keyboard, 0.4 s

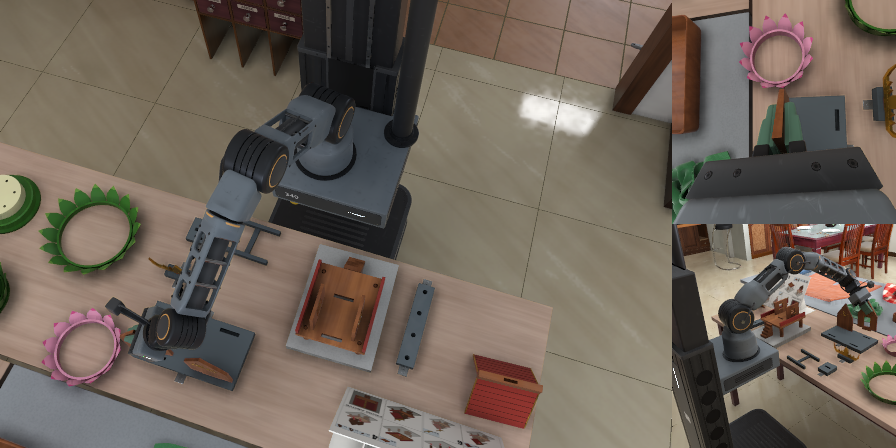R -412 1185 324, -68 73 12, 20 2 98, 7. Base. Camera 2065, 0 90 44, 100 0 0

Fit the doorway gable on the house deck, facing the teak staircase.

> d34 r40 w7 i1 q16 j2 x7
